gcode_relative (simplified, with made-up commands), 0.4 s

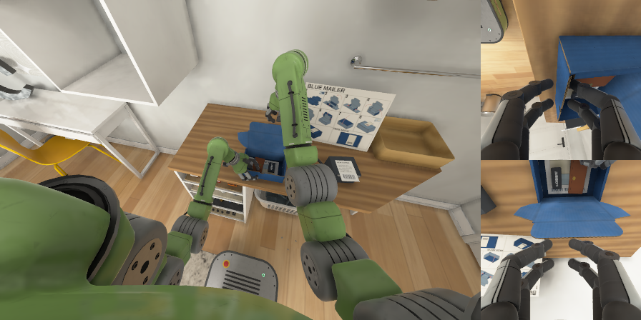R 664 -43 287, 37 0 -93, -1 100 0, 24, tips 19 -20 146, 18 20 146, -18 19 146, -18 -20 146. L 518 28 53, 19 -54 -82, 98 7 19, 24, tips 18 20 147, 18 -20 146, -18 -20 146, -18 20 146. Base. Camera 105 -31 724, 57 17 -81, 24 -97 -3

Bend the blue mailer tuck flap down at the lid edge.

T1 G91 G1 X0.0 Y0.0 Z0.0 A0.0 B0.0 C0.0 S24.8
T2 G91 G1 X0.2 Y-0.4 Z-6.5 A-0.1 B-0.1 C0.2 S8.7
T2 M100 (thumb) 0.0 -7.0 0.0
T2 M100 (index) 0.0 6.5 0.1
T2 M100 (middle) 0.0 6.8 0.0
T2 M100 (ring) 0.0 -6.8 0.0
